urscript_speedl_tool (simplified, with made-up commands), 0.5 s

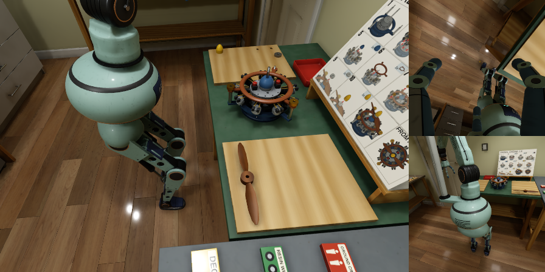R -24 340 1154, 0 100 -1, 7 -1 -100, 140, tips 0 -78 147, 67 39 147, -67 39 147. Base. Camera 1342, -3 74 67, 100 4 0

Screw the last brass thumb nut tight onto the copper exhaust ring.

speedl(in_tool([-0.003, -0.011, 0.000, 0.00, 0.00, 0.04]), a=5)
rq_move(4)
set_thumb([0.000, 0.000, 0.000])
set_index([0.000, 0.000, 0.000])
set_middle([0.000, 0.000, 0.000])
set_base([-0.001, 0.001, 0.002])
